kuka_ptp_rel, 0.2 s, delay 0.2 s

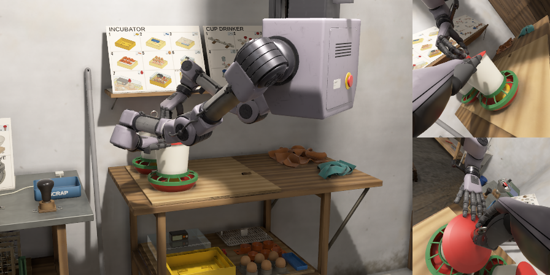R joints 49 3 71 37 -101 -55, 650 -204 250, 1 0 -100, 41 91 0, 16, tips 15 28 125, 21 58 126, 5 61 126, -11 41 65, -27 38 59. L joints 47 -14 44 54 -74 -86, 638 -73 146, 14 -45 -88, -6 88 -46, 30, tips 55 -104 74, 30 -144 97, 5 -154 101, -20 -145 97, -44 -122 85. Torso joints 547. Base. Camera -566 1372 641, 54 -81 -21, -83 -56 0

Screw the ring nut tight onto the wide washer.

R: PTP_REL {A1 -1.13, A2 -0.21, A3 2.11, A4 -1.22, A5 0.84, A6 2.52}
R: GRIP(0.0)
R: SET_thumb({thumb_x 2.8, thumb_y 17.0, thumb_z -10.2})
R: SET_index({index_x -0.1, index_y -9.4, index_z -4.0})
R: SET_middle({middle_x 0.0, middle_y -10.0, middle_z -4.8})
R: SET_ring({ring_x 0.2, ring_y 0.2, ring_z -2.5})
R: SET_little({little_x 0.0, little_y 0.0, little_z -1.4})
L: PTP_REL {A1 0.07, A2 0.00, A3 -0.11, A4 0.02, A5 0.04, A6 -0.03}
L: GRIP(14.6)
L: SET_index({index_x 0.0, index_y 1.2, index_z 0.5})
